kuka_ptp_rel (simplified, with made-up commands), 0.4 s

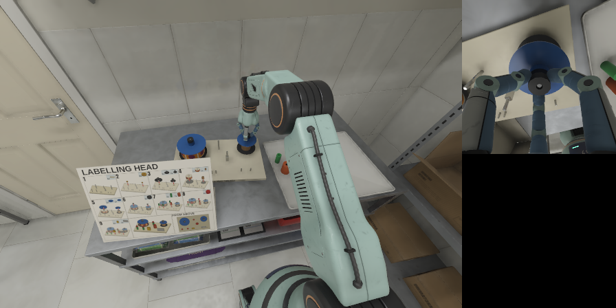R joints 1 51 62 0 62 144, 645 -14 964, 0 0 -100, -83 -56 0, 24, tips 0 -20 146, 18 10 146, -17 10 146. Torso joints 316. Base. Head -12 50. Camera 44 194 1564, 63 -14 -76, -21 -98 0

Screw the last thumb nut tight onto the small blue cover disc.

PTP_REL {A1 -0.19, A2 -0.42, A3 0.78, A4 -0.37, A5 -0.61, A6 -10.12}
GRIP(33.7)
SET_thumb({thumb_x 0.0, thumb_y -9.6, thumb_z 2.3})
SET_index({index_x 11.3, index_y 6.1, index_z 3.4})
SET_middle({middle_x -10.5, middle_y 6.8, middle_z 3.3})
